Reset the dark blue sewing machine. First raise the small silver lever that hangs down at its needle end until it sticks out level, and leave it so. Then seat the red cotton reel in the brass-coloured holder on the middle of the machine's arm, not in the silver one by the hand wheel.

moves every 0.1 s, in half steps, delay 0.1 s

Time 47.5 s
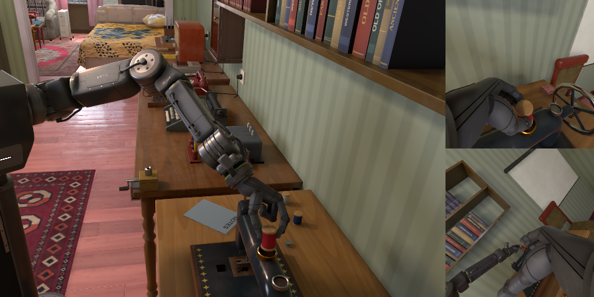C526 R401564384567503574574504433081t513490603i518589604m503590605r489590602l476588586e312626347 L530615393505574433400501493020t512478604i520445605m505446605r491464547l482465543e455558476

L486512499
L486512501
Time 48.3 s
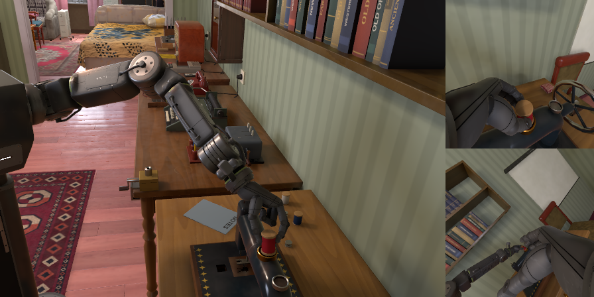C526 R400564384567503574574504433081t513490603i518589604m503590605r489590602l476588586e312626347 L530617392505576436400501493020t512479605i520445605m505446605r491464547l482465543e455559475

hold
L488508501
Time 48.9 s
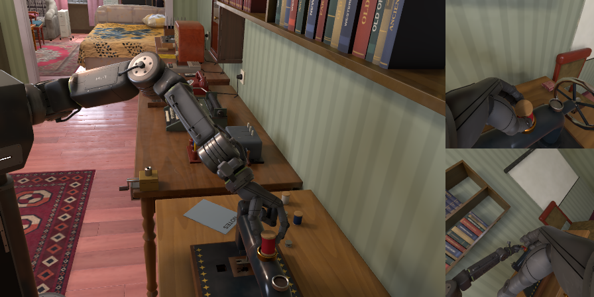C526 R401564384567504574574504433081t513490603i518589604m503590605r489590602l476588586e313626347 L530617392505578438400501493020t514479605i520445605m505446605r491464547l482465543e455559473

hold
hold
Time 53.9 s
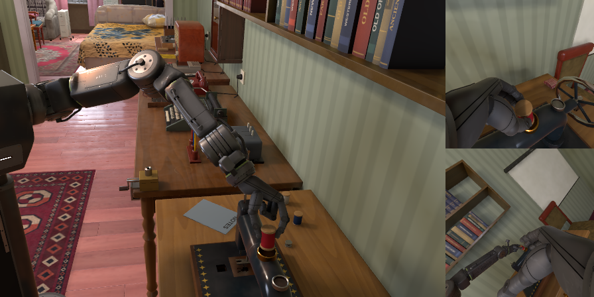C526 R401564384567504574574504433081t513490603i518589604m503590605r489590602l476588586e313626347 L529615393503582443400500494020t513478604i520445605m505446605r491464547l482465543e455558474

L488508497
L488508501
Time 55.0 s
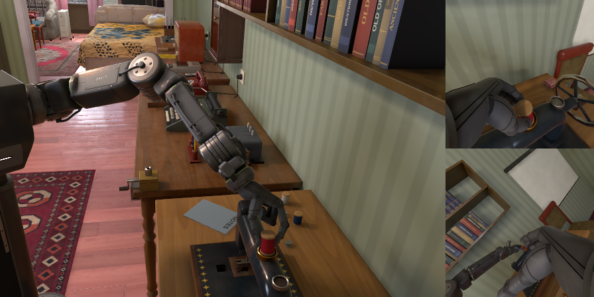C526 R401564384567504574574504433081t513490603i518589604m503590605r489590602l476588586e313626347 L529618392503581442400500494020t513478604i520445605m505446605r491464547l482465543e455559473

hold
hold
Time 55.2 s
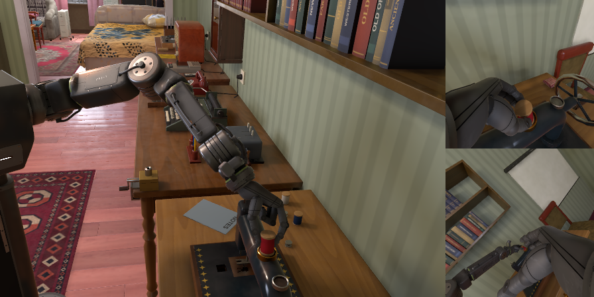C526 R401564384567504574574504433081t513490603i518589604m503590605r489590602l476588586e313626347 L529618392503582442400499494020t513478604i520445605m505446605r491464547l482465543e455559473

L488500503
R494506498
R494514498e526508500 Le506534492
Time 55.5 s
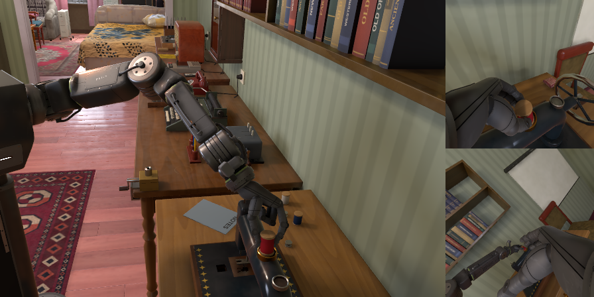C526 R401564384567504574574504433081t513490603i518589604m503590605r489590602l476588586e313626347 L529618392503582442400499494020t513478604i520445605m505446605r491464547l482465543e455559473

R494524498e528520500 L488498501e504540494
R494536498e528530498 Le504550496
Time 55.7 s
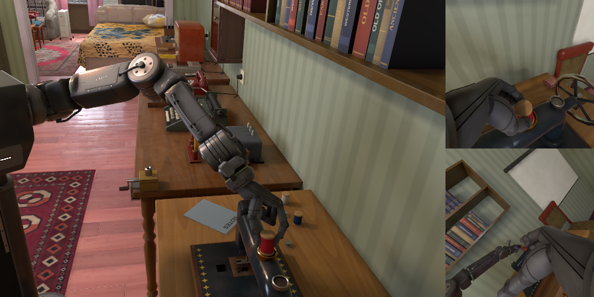C526 R401565384567504574574504433081t513490603i518589604m503590605r489590602l476588586e312626347 L529618392503582442400499494020t513478604i520445605m505446605r491464547l482465543e455559473

R494542498e530538498 L490498501e502554496
R494548498e528542498 Le502558496
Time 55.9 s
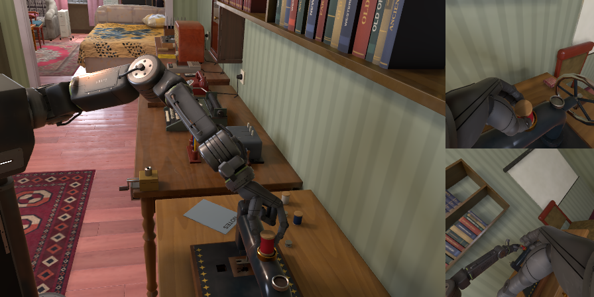C526 R401568384567504574574504433081t513490603i518589604m503590605r489590602l476588586e312628347 L529618392503582442400499494020t513478604i520445605m505446605r491464547l482465543e455561473

R494550498e528544498 Le502560496
R494548498e528544500 Le504560494
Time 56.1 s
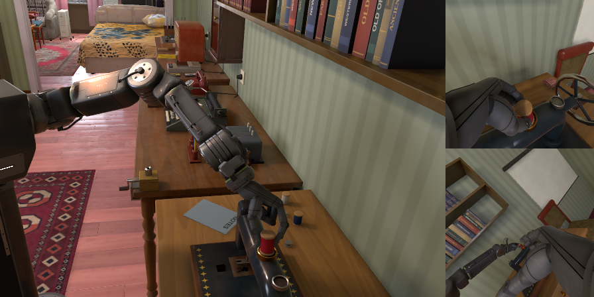C526 R401572384567504574574504433081t513490603i518589604m503590605r489590602l476588586e312632347 L529617392503582442400499494020t513478604i520445605m505446605r491464547l482465543e454563474

R494542498e528538500 L490500501e504556492
R494534498e528530500 L490502501e505550490
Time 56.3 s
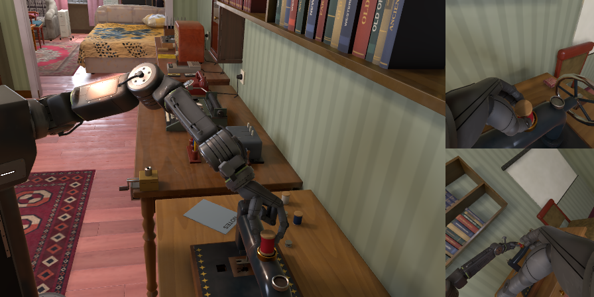C526 R401575384567504574574504433081t513490603i518589604m503590605r489590602l476588586e313636347 L529617392503582442400500494020t513478604i520445605m505446605r491464547l482465543e454566474

R494524498e526520500 Le505542488
hold
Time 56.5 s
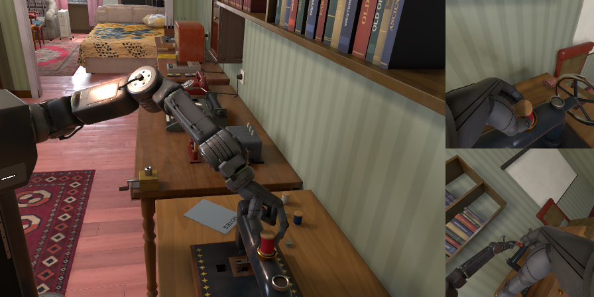C526 R401578384567504574574504433081t513490603i518589604m503590605r489590602l476588586e313639347 L529618392503582442400499494020t513478604i520445605m505446605r491464547l482465543e454568475

L490500501500498498500t500484496i498509498m501506498
R494504500
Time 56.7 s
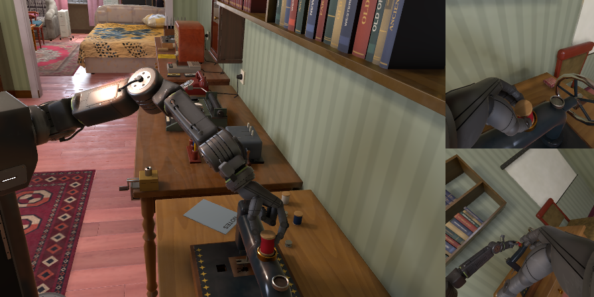C526 R401579384567504574574504433081t513490603i518589604m503590605r489590602l476588586e313640347 L529618392503582442400499494020t513478604i520445605m505446605r491464547l482465543e453569475

hold
hold
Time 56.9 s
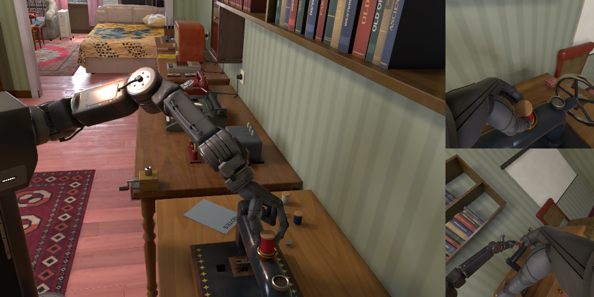C526 R401579384567504574574504433081t513490603i518589604m503590605r489590602l476588586e313640347 L529618392504582442400500493020t512478604i520445605m506446605r491464547l482465543e453569475

hold
R494502498 L490502499506500500500e511536485
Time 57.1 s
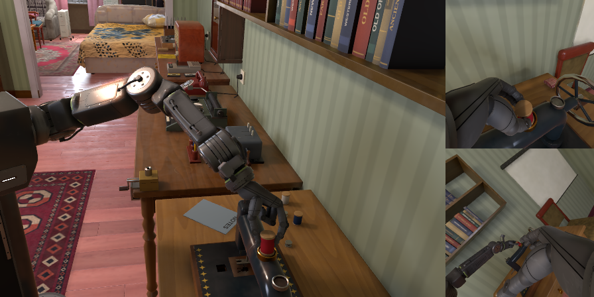C526 R401579384567504574574504433081t513490603i518589604m503590605r489590602l476588586e313640347 L529618392504582442400500493020t512478604i520445605m506446605r491464547l482465543e453569475

L490504495514500501500e514550475
L492506496518500501500e514556471
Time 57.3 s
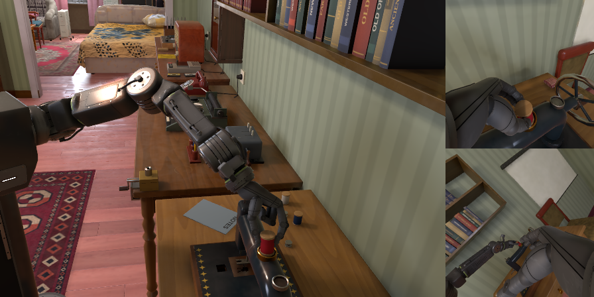C526 R401579384567504574574504433081t513490603i518589604m503590605r489590602l476588586e313640347 L529618392504582444400500493020t511478604i520445605m506446605r491464547l482465543e453569475

hold
Lt502484495
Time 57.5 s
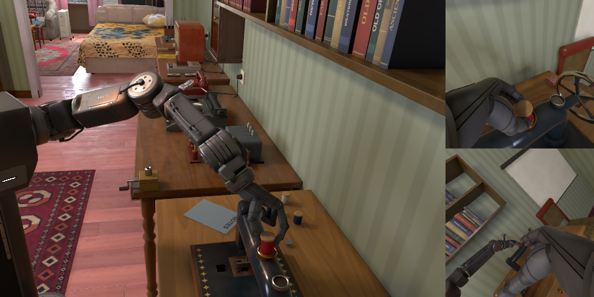C526 R401579384567504574574504433081t513490603i518589604m503590605r489590602l476588586e313640347 L529618392504585448400500493020t511478604i520445605m506446605r491464547l482465543e454572473

hold
hold
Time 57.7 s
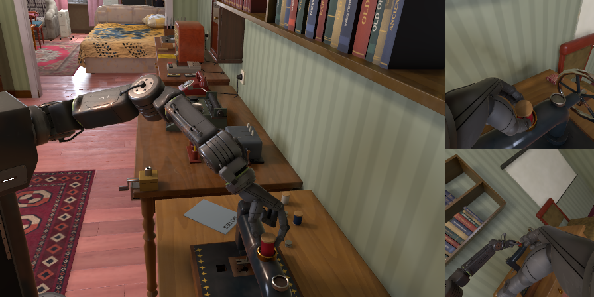C526 R401579384567504574574504433081t513490603i518589604m503590605r489590602l476588586e313640347 L529618392503586449400500493020t511478604i520445605m506446605r491464547l482465543e455573473

hold
hold
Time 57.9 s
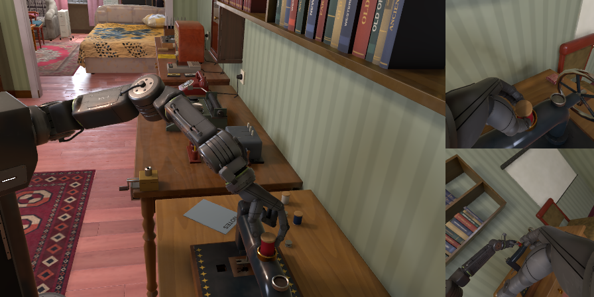C526 R401579384567504574574504433081t513490603i518589604m503590605r489590602l476588586e313640347 L529618392503586449400500493020t512478604i520445605m506446605r491464547l482465543e455573473

hold
Lt502490498i499506499m500504499
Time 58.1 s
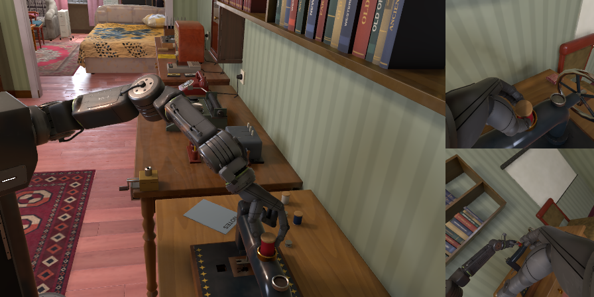C526 R401579384567504574574504433081t513490603i518589604m503590605r489590602l476588586e313640347 L529618392503586449400500493020t512478604i520445605m506446605r491464547l482465543e455573473

Lt500498500i500501500m500501500
Lt500501500i500499500m500499500
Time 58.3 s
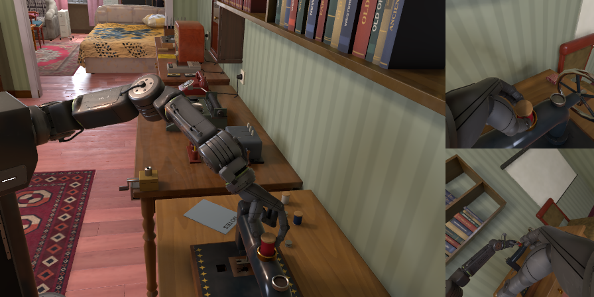C526 R401579384567504574574504433081t513490603i518589604m503590605r489590602l476588586e313640347 L529618392503586449400500493021t512479604i520445606m506445605r491464547l482465543e455573473

Lt500501500i500499500m500498500
Lt500502500i500498500m500498500
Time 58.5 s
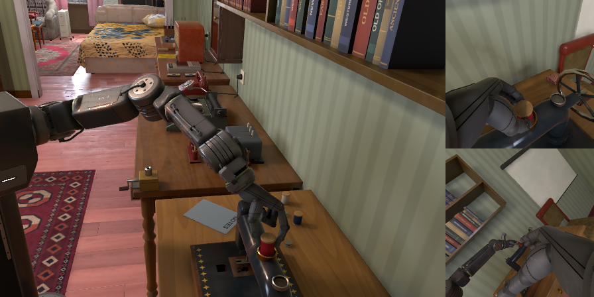C526 R401579384567504574574504433081t513490603i518589604m503590605r489590602l476588586e313640347 L529618392503586449400500493024t512480605i520444606m506444605r491464547l482465543e455573473

Lt500502500i500497500m500497500
Lt500506500i500492500m500492500r500501502l500501502
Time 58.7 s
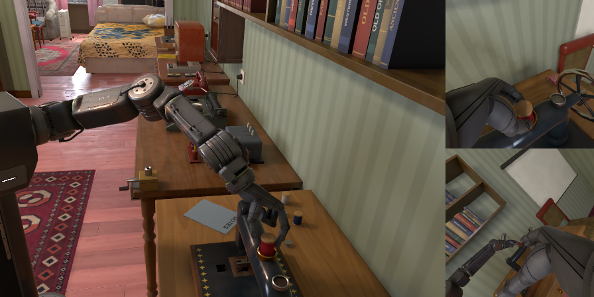C526 R401579384567504574574504433081t513490603i518589604m503590605r489590602l476588586e313640347 L529618392503586449400500493026t512481605i520443606m506443605r491464547l482465543e455573473

Lt500506500i500492500m500491500r500501503
Lt501505500r500503504l501502505
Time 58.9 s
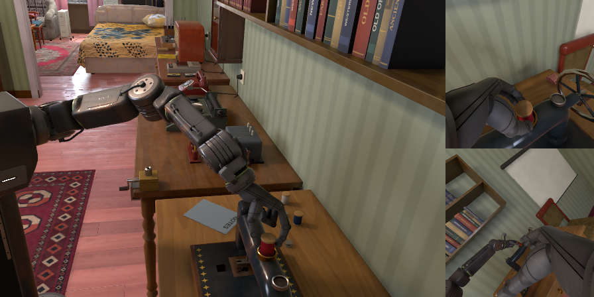C526 R401579384567504574574504433081t513490603i518589604m503590605r489590602l476588586e313640347 L529618392503586449400500493033t512484605i520438606m506438605r491465548l481465544e455573473

Lr500501505l500501502
Lm499499500l501502503
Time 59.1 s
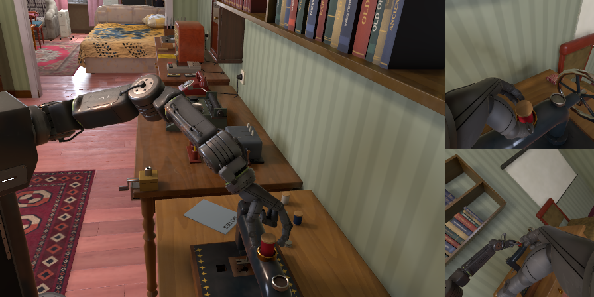C526 R401579384567504574574504433081t513490603i518589604m503590605r489590602l476588586e313640347 L529618392503586449400500493040t512487605i520434606m506434605r491466551l482467546e455573473

Lr500499503l501501502
L490496507r500500502
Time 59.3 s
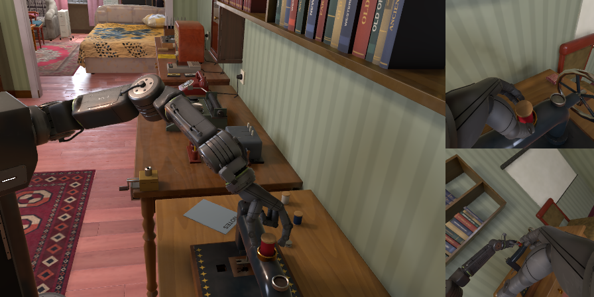C526 R401579384567504574574504433081t513490603i518589604m503590605r489590602l476588586e313640347 L529618392503586449400500493041t513487605i520434606m505434605r491466553l482467548e455573473

L489484521r500500502l500500501
L486466539l500500501
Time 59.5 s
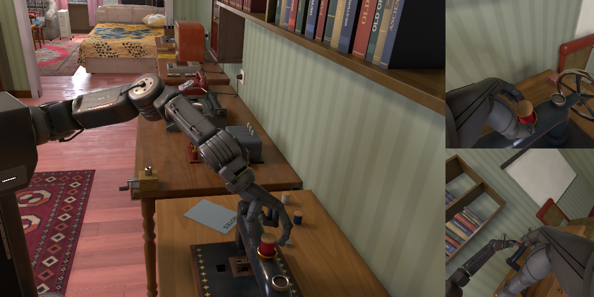C526 R401579384567504574574504433081t513490603i518589604m503590605r489590602l476588586e313640347 L529618392503586449400500493041t513488605i520434606m505434605r492466555l482468549e455573473

L478448557
L474434569
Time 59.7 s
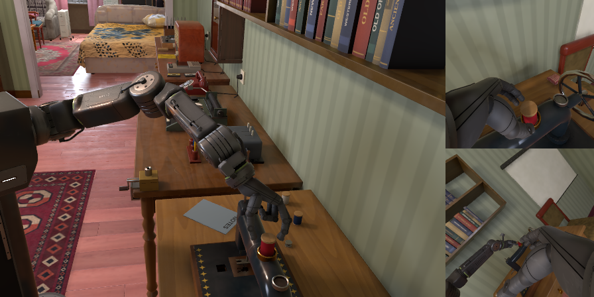C526 R401579384567504574574504433081t513490603i518589604m503590605r489590602l476588586e313640347 L529615395504586449400500493041t513488605i520434606m505434605r492466555l482468549e455572476

L467428574
L466432570
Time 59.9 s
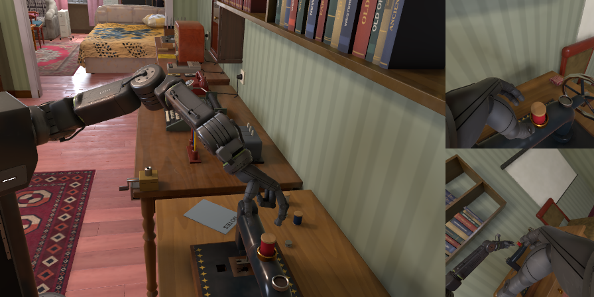C526 R401579384567504574574504433081t513490603i518589604m503590605r489590602l476588586e313640347 L527610400504586449400500493041t513488605i520434606m505434605r492466556l482468550e454569481

L468442558
L475458543
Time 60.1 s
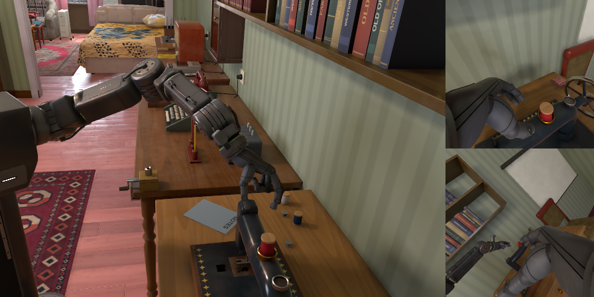C526 R401579384567504574574504433081t513490603i518589604m503590605r489590602l476588586e313640347 L525605406504586449400500493041t513488605i520434606m505434605r492466556l482468550e453566488

L482476525
hold
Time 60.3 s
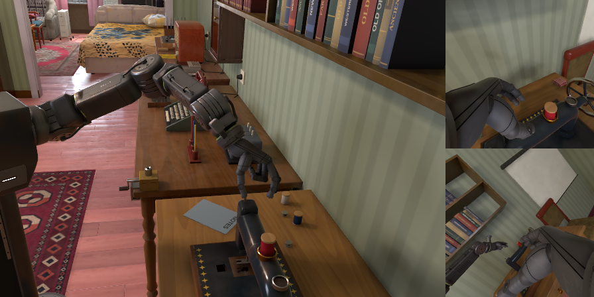C526 R401579384567504574574504433081t513490603i518589604m503590605r489590602l476588586e313640347 L524601409504586449400500493041t513488605i520434606m505434605r492466556l482468550e452564493

hold
hold
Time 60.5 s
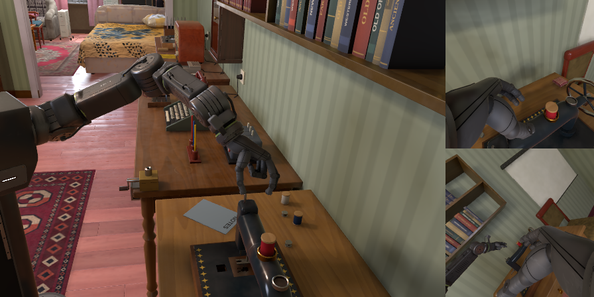C526 R401579384567504574574504433081t513490603i518589604m503590605r489590602l476588586e313640347 L523600410504586449400500493041t513488605i520434606m505434605r492466556l482468550e452564494

hold
hold
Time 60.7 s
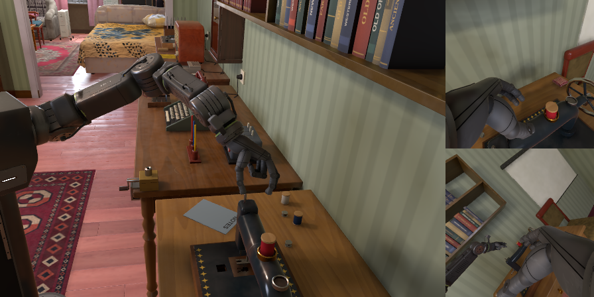C526 R401579384567504574574504433081t513490603i518589604m503590605r489590602l476588586e313640347 L523600410503586449400500493041t513488605i520434606m505434605r492466556l482468550e452564494

hold
hold
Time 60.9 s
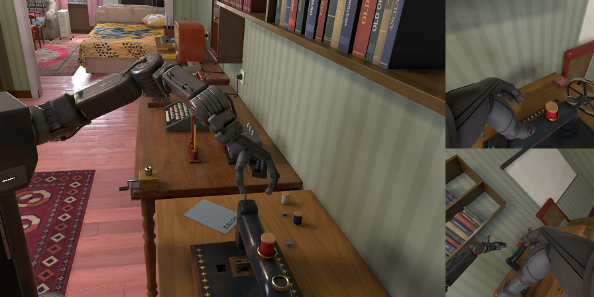C526 R401579384567504574574504433081t513490603i518589604m503590605r489590602l476588586e313640347 L523600410503586449400500493041t513488605i520434606m505434605r492466556l482468550e452564494

hold
hold
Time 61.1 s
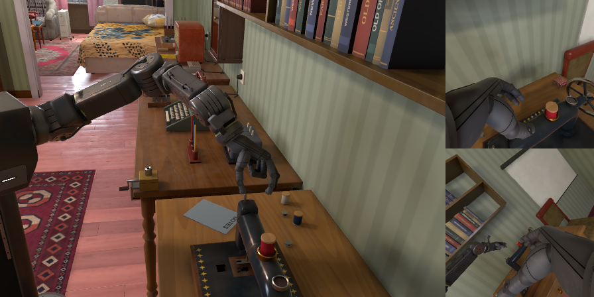C526 R401579384567504574574504433081t513490603i518589604m503590605r489590602l476588586e313640347 L523600410503586449400500493041t513488605i520434606m505434605r492466556l482468550e452564494

hold
hold
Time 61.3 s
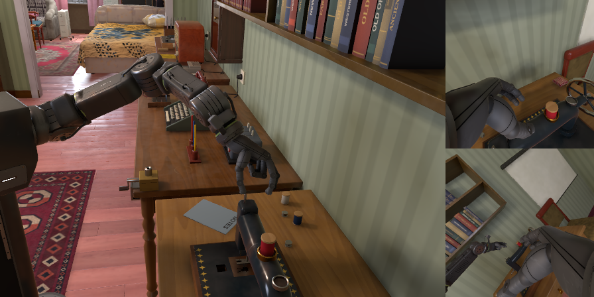C526 R401579384567504574574504433081t513490603i518589604m503590605r489590602l476588586e313640347 L523600410503586449400500493041t513488605i520434606m505434605r492466556l482468550e452564494

done
